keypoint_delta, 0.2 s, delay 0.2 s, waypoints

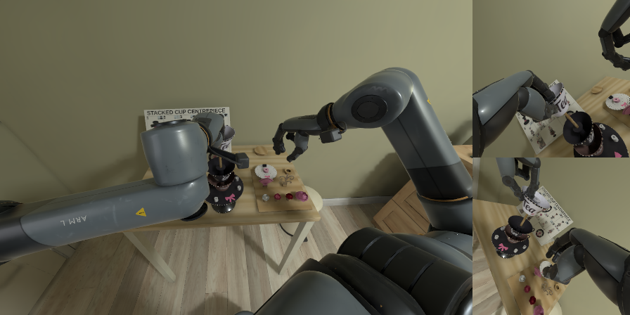R 137 265 351, -7 99 11, -57 -13 81, 19, tips 17 29 123, 25 65 125, 6 65 125, -13 40 66. L -50 235 357, 3 86 51, -8 51 -86, 0, tips 17 -39 123, 24 -55 125, 6 -53 124, -14 -43 56. Base. Head -34 39. Camera 1305, 0 62 78, 100 0 0

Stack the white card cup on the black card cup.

R499500500502499500502500500t500500500i500499500m500499500r500500500 L500501499500500502500499502t507464480i498521490m500519489r500501500 B500500500
